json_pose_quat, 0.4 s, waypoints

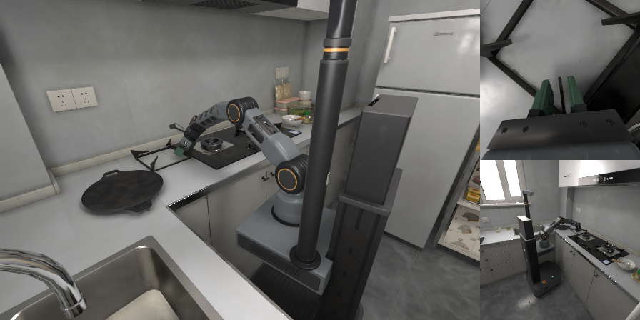R 724 -17 28, 49 38 -79, 62 -79 0, 26. Base. Camera -211 661 512, 55 -71 -44, -79 -61 -1
{"arm": {"position": [0.724, -0.017, 0.028], "rotation": [0.108, -0.894, -0.307, -0.309], "gripper": 0.026}, "base": [0.000, 0.000, 0.000]}

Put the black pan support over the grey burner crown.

{"arm": {"position": [0.725, -0.016, 0.027], "rotation": [0.107, -0.895, -0.302, -0.311], "gripper": 0.000}, "base": [0.000, 0.000, -0.001]}
